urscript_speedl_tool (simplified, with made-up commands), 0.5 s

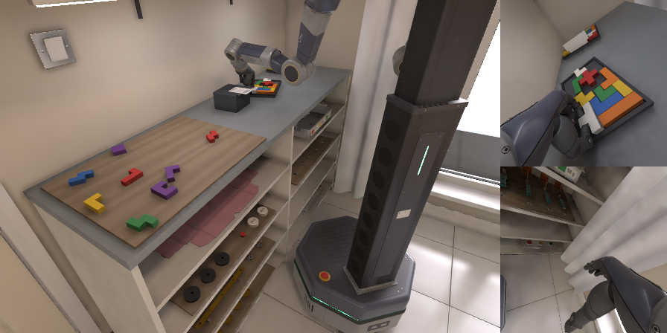R 714 702 1131, 0 100 -1, -22 1 97, 96, tips 15 -12 123, 21 106 124, 4 106 125, -13 107 122, -28 104 102. L -15 441 1282, 4 100 -1, -27 0 -96, 7, tips 18 -31 107, 18 -61 108, 7 -45 62, -10 -43 56, -22 -42 51. Base. Camera 1327, -2 56 83, 100 4 0

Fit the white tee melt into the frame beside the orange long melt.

right: speedl(in_tool([0.000, 0.000, 0.000, 0.00, 0.00, 0.00]), a=5)
right: rq_move(0)
right: set_thumb([0.000, 0.000, 0.000])
right: set_index([0.000, 0.000, 0.000])
right: set_middle([0.000, 0.000, 0.000])
right: set_ring([0.000, 0.000, 0.000])
right: set_little([0.000, 0.000, 0.000])
left: speedl(in_tool([0.000, 0.000, 0.000, 0.00, 0.00, 0.00]), a=5)
left: rq_move(216)
left: set_thumb([0.000, 0.020, 0.005])
left: set_index([-0.004, -0.028, 0.007])
left: set_middle([0.000, -0.001, 0.002])
left: set_ring([0.001, 0.000, 0.002])
left: set_little([0.000, 0.000, 0.000])
set_base([0.000, 0.000, 0.000])
